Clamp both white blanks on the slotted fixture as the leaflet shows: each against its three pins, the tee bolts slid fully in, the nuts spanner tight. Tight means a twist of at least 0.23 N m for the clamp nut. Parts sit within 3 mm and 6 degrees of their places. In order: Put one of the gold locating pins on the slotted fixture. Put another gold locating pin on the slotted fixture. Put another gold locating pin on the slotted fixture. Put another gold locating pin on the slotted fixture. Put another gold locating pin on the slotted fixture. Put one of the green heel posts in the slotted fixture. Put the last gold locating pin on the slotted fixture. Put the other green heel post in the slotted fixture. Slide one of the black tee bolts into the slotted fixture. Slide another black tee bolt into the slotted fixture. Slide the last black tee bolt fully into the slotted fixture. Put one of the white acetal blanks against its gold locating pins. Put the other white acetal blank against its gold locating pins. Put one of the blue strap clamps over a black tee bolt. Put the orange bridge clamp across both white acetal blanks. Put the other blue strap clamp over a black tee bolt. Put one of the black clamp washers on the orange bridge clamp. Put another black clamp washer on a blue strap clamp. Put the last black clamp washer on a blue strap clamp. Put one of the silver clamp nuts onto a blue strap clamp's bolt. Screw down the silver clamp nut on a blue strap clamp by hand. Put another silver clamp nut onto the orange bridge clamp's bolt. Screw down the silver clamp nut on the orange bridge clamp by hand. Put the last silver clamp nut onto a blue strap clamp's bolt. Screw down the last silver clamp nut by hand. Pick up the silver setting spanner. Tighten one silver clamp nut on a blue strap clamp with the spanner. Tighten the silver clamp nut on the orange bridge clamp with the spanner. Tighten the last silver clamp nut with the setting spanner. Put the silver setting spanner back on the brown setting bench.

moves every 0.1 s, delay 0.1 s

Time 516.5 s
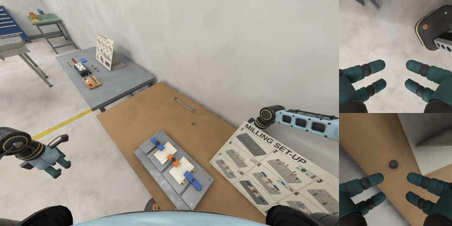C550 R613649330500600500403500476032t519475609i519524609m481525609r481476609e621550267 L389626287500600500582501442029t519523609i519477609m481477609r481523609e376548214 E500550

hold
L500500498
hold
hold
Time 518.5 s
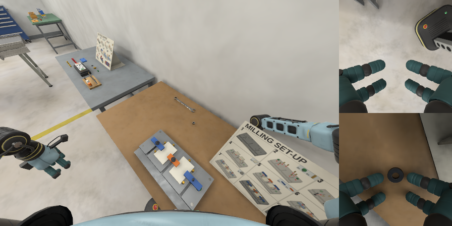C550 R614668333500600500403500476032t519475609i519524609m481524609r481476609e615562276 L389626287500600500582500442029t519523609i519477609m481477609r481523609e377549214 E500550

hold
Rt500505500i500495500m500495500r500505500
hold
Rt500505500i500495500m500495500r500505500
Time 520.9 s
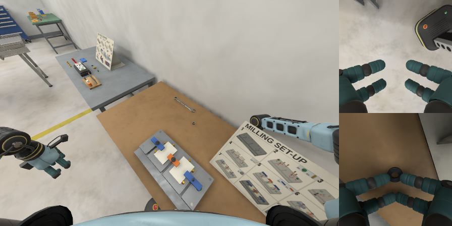C550 R614667333500600500403500477012t519485608i519514608m481506608r481494608e615562275 L389626287500600500582500442029t519523609i519477609m481477609r481523609e377549214 E500550

R500491499t500503499i500496498m500495497r500505497
R500484499i500495497m500494497
R499475499t500504498r500506496
R500468499
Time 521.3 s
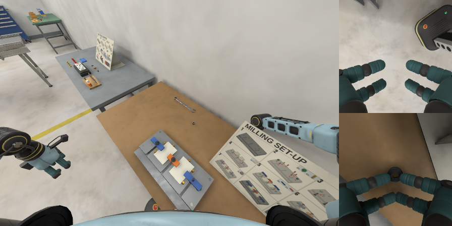C550 R614665333500600500403500477012t519485608i519514608m481506608r481494608e616562274 L389626286500600500582500442029t519523609i519477609m481477609r481523609e377549214 E500550

R500460499i500494497
R498455500500499500500m500494496
R486456507500498500500
R473462515499496500500
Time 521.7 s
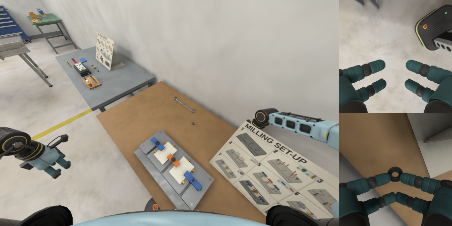C550 R614654333500600500403500477012t519486608i519514608m481506608r481494608e619557269 L389626286500600500582500442029t519523609i519477609m481477609r481523609e377549214 E500550

R459472522499495500500e489490520
R450482526499494500500e482493529
R445489527500494500500e478495533
R443493527500493500500
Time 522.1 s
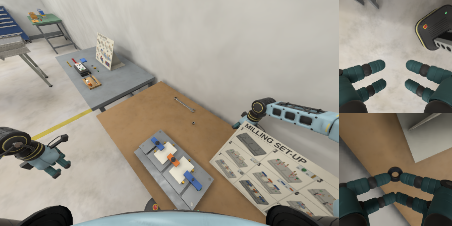C550 R604644339500600500404500472012t519486608i519514609m481505608r481494608e618553273 L389626287499600500582501442029t519523609i519477609m481477609r481523609e376549214 E500550

R442496524500494500500
R441497522500494500500
R440499519500494501500
R439499517500494501500
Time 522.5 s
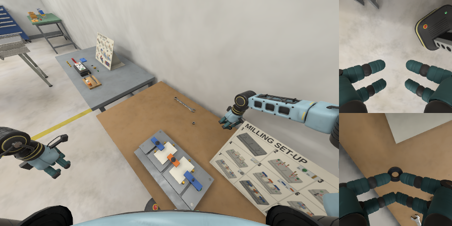C550 R586643347501600499406500466012t519486608i519514609m481505608r481494608e610553283 L389625286500600500582500442029t519523609i519477609m481477609r481523609e377549213 E500550

R438500513500493501500e467501526
R438500509501493500500
R437499503501493500500
R438499497501494500500
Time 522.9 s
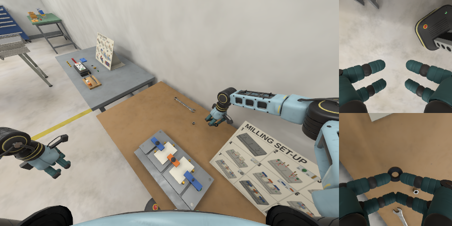C550 R567643352500600499409500459012t519486608i519514609m481505608r481494608e600555292 L389626286500600500582501442029t519523609i519477609m481477609r481523609e377549214 E500550

R439499488500494501500
R442499479500494501500e477498513
R446500469500494501500
R452500462500494500500
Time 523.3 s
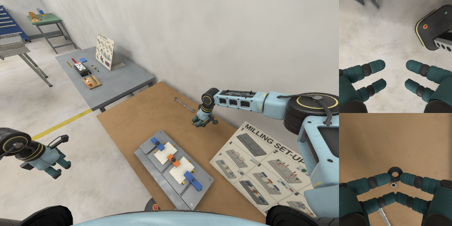C550 R550643351501600500411500454012t519486608i519514609m481505608r481494608e592555297 L389626286500600500582500442029t519523609i519477609m481477609r481523609e377549214 E500550

R458499454500494500500
R465499448500494500500
R471500443500494501500e501494500
R477500440500493501500e502492500
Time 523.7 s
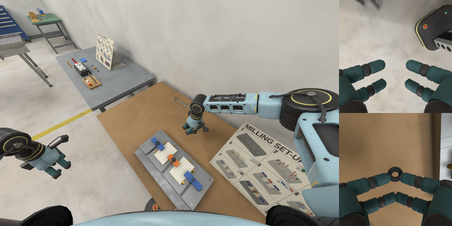C550 R533643338501600500415501448012t519486608i519514609m481505608r481494608e589553298 L389626286500600500582500442029t519523609i519477609m481477609r481523609e377549214 E500550

R482500439499493501500
R487499437499493500500
R490499437499494500500
R493500436499494500500
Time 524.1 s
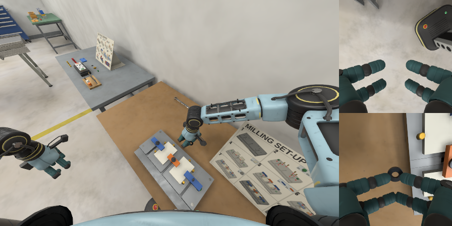C550 R526643319500600501419501442012t519486608i519514609m481505608r481494608e590551298 L389626286500600500582500442029t519523609i519477609m481477609r481523609e377549214 E500550

R496500435499494501500
R498500435499494501500e501501500
R500499437499494500500
R501499441499494500500
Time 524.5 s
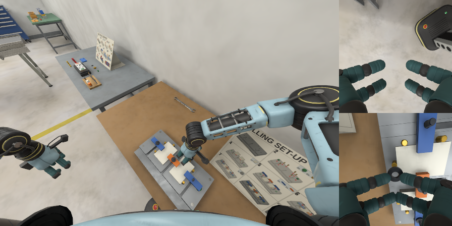C550 R524643300500600501423501436012t519486608i519514609m481505608r481494608e591551297 L389626286500600500582500442029t519523609i519477609m481477609r481523609e377549214 E500550

R502499448499495500500
R502501456499496500500
R502506470
R502511483
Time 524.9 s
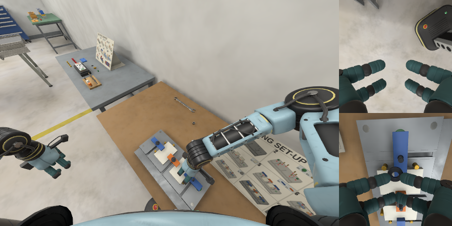C550 R524643283500600500426500432012t519486608i519514609m481505608r481494608e590552298 L389626287500600500582500442029t519523609i519477609m481477609r481523609e377549214 E500550

hold
R501506498
hold
R501501499 L501499499
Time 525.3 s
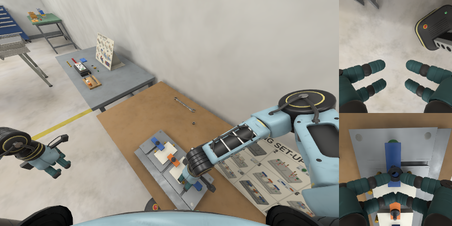C550 R525646279500600500427500431012t519486608i519514609m481505608r481494608e589555298 L389626287500600500582500442029t519523609i519477609m481477609r481523609e377549214 E500550

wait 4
R502500499
hold
hold
hold
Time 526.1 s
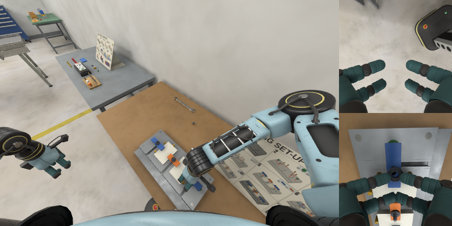C550 R525646279500600500427500431012t519486608i519514609m481505608r481494608e589555298 L389626287500600500582500442029t519523609i519477609m481477609r481523609e377549214 E500550

R502500501
R502501502
R502501502
hold
hold
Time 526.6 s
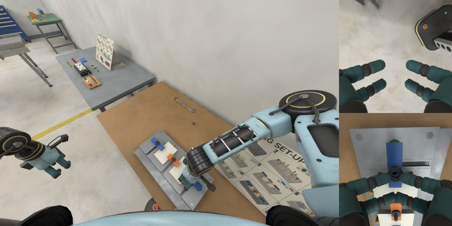C550 R525646280500600500427500431012t519486608i519514609m481505608r481494608e590555298 L389626287500600500582500442029t519523609i519477609m481477609r481523609e377549214 E500550

hold
R501501500
R501503500
R501505500
R501507499
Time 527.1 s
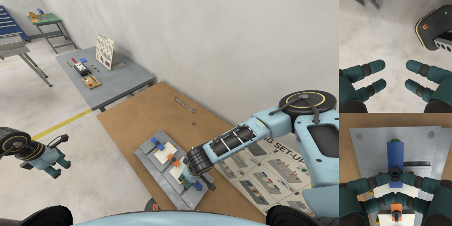C550 R525647280500600500427500431012t519486608i519514609m481505608r481494608e590555298 L389626287500600500582500442029t519523609i519477609m481477609r481523609e377549214 E500550

R501510499
R501513499
R500512499
R500509499
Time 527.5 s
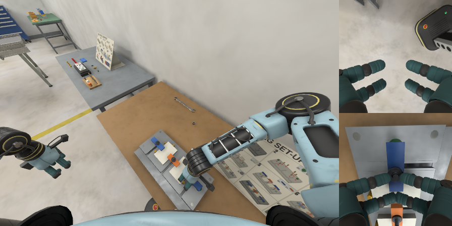C550 R525650280501600500427500431012t519486608i519514609m481505608r481494608e589557298 L389626287500600500582500442029t519523609i519477609m481477609r481523609e377549214 E500550

hold
hold
hold
Rt500503499i500495496m500496497r500505497
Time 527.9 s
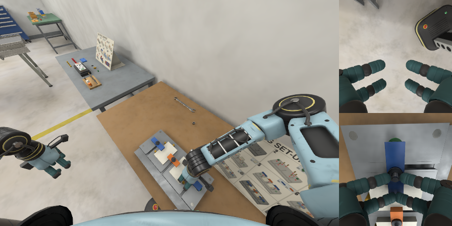C550 R525652280500600500427500431012t519485608i519514609m481505608r481494608e588558298 L389626287500600500582500442029t519523609i519477609m481477609r481523609e377549214 E500550

Rt500501500i500498499m500498499r500502499
Rt500499500i500501500m500501500r500499500
Rt500497500i500504500m500503500r500497500
Rt500494499i500506500m500505499r500495499
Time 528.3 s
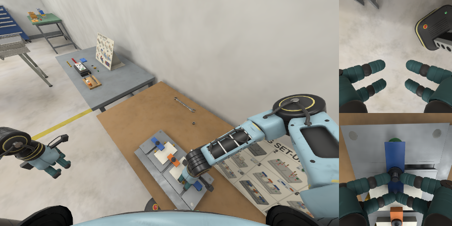C550 R525652280500600500427500431013t519485609i519514609m481507609r481493609e588558298 L389626287500600500582500442029t519523609i519477609m481477609r481523609e377549214 E500550

Rt500492500i500508500m500516500r500485500
Rt500495500
Rt500497501
Rr500495500
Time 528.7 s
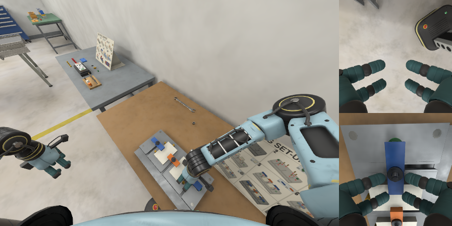C550 R525652280500600500427500431028t519478608i519522609m481520609r481480609e588558298 L389626287500600500582500442029t519523609i519477609m481477609r481523609e377549214 E500550

hold
R501498499
R501489499
R501479499
R501474499
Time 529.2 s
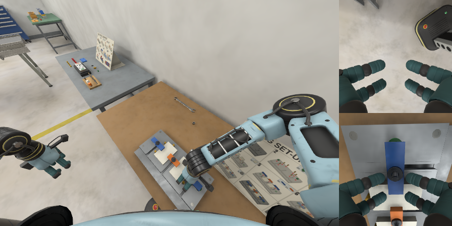C550 R525651280500600500427500431029t519477609i519523609m481523609r481477609e589558298 L389626287500600500582500442029t519523609i519477609m481477609r481523609e377549214 E500550

R501475499e505483499
R501482499e502486500
hold
hold
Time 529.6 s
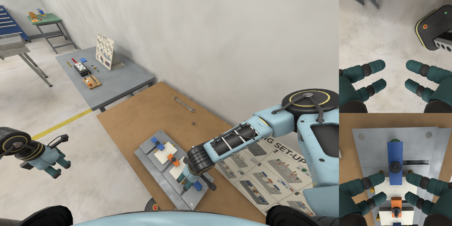C550 R525644280500600500427500431029t519477609i519523609m481523609r481477609e590553298 L389626287500600500582500442029t519523609i519477609m481477609r481523609e377549214 E500550

hold
hold
Ri500500501
Rt500495507i500505507m500505507r500495507
Rt500482517i500519518m500518518r500481518
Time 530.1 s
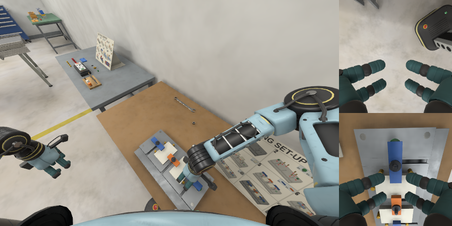C550 R525642280500600500427500431030t519477609i519523609m481523609r481477609e590552298 L389626287500600500582500442029t519523609i519477609m481477609r481523609e377549214 E500550

Rt500469520i500533521m500533521r500466521
Rt500466514i500533515m500533515r500467515
Rt500478506i500527506m500527506r500473506
Rt500488501
